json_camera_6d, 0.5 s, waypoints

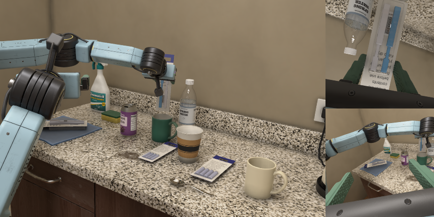R -232 -63 747, -15 -19 97, 99 -2 14, 110. L 8 -108 1277, 20 21 96, -97 -12 23, 52. Camera 492, 5 -96 -28
{"right": {"position": [-0.232, -0.063, 0.747], "rotation": [0.007, -0.982, -0.190, 0.989, -0.021, 0.145], "gripper": 0.110}, "left": {"position": [0.008, -0.108, 1.277], "rotation": [-0.164, 0.969, -0.183, -0.967, -0.121, 0.225], "gripper": 0.052}}

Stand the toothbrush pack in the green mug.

{"right": {"position": [-0.232, -0.063, 0.747], "rotation": [0.007, -0.982, -0.190, 0.989, -0.021, 0.145], "gripper": 0.110}, "left": {"position": [0.005, -0.058, 1.289], "rotation": [-0.163, 0.969, -0.184, -0.967, -0.120, 0.224], "gripper": 0.046}}
